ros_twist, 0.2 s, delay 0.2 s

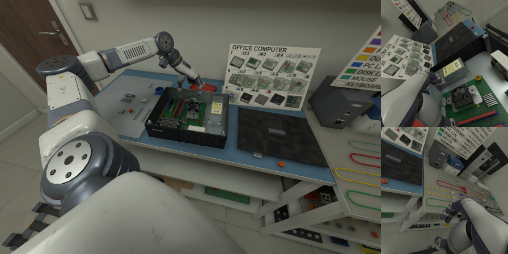R 421 -270 186, 0 0 -100, 100 0 0, 37, tips 15 20 124, 24 73 125, 6 73 125, -10 40 66, -22 39 60. L 500 457 130, 0 0 -100, -67 74 0, 70, tips 15 -4 125, 24 -89 125, 6 -89 125, -10 -40 66, -21 -39 59. Base. Head 45 48. Camera 106 56 507, 47 48 -74, 71 -70 0

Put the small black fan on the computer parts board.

right_twist: {linear: {x: 0.000, y: 0.000, z: 0.000}, angular: {x: 0.00, y: 0.00, z: 0.00}}
right_gripper: {position: 0.037}
right_thumb: {thumb_x: 0.000, thumb_y: 0.000, thumb_z: 0.000}
right_index: {index_x: 0.000, index_y: 0.000, index_z: 0.000}
right_middle: {middle_x: 0.000, middle_y: 0.000, middle_z: 0.000}
right_ring: {ring_x: 0.000, ring_y: 0.000, ring_z: 0.000}
right_little: {little_x: 0.000, little_y: 0.000, little_z: 0.000}
left_twist: {linear: {x: 0.002, y: -0.009, z: -0.047}, angular: {x: -0.01, y: 0.01, z: -0.04}}
left_gripper: {position: 0.070}
left_thumb: {thumb_x: 0.000, thumb_y: 0.000, thumb_z: 0.000}
left_index: {index_x: 0.000, index_y: 0.000, index_z: 0.000}
left_middle: {middle_x: 0.000, middle_y: 0.000, middle_z: 0.000}
left_ring: {ring_x: 0.000, ring_y: 0.000, ring_z: 0.000}
left_little: {little_x: 0.000, little_y: 0.000, little_z: 0.000}
cmd_vel: {linear: {x: 0.000, y: 0.000}, angular: {z: 0.00}}
head: {pan: 0.00, tilt: 0.00}
